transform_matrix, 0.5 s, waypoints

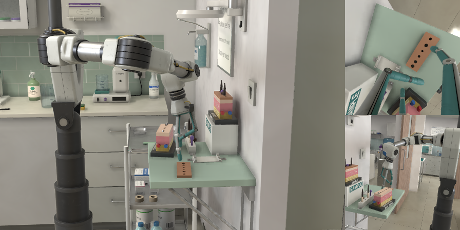R 513 -106 75, 26 1 -96, -96 -2 -26, 152, tips 0 53 154, 84 48 199, -84 48 199. Base. Camera 518 -1808 611, -5 97 -23, 100 5 0
matrix: 0.023 -0.964 0.264 0.513 -1.000 -0.021 0.010 -0.106 -0.004 -0.265 -0.964 0.075; gripper: 0.152; thumb: 0.000 0.053 0.154; index: 0.084 0.048 0.199; middle: -0.084 0.048 0.199
base: 0.000 0.000 0.000

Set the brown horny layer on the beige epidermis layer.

matrix: 0.048 -0.934 0.355 0.523 -0.999 -0.046 0.014 -0.160 0.003 -0.356 -0.935 0.062; gripper: 0.151
